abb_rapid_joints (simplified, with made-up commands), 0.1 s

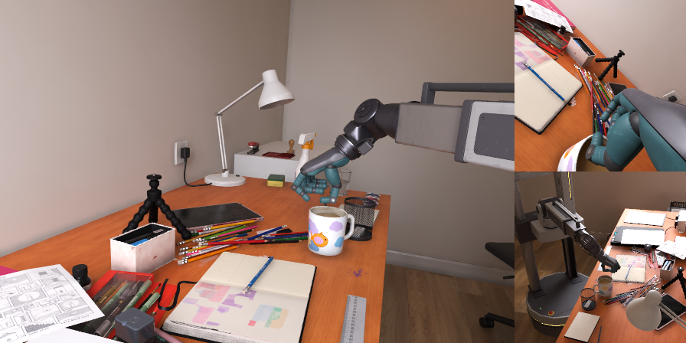R joints 0 90 115 30 -67 -57, 705 99 122, 1 0 -100, 63 78 0, 7, tips 18 30 104, 18 66 105, 6 36 87, -8 31 78, -18 33 71. Torso joints 560. Camera 15 572 361, 89 -42 -20, -42 -91 5
MoveAbsJ [-0.3,90.2,115.5,30.1,-67.5,-57.0], v10, fine, tool0;
g_MoveTo 6.6;
Set_thumb [17.7,29.6,104.4];
Set_index [18.0,65.9,104.8];
Set_middle [6.5,36.5,87.1];
Set_ring [-8.4,31.2,78.5];
Set_little [-18.5,32.6,70.5];
Set_torso [559.9];

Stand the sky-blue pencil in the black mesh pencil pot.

MoveAbsJ [-5.8,88.9,97.4,27.6,-62.7,-50.5], v800, fine, tool0;
g_MoveTo 6.9;
Set_thumb [17.5,29.2,104.7];
Set_index [17.8,65.7,104.9];
Set_middle [6.5,36.6,87.3];
Set_ring [-8.1,31.3,78.2];
Set_little [-18.2,32.8,71.0];
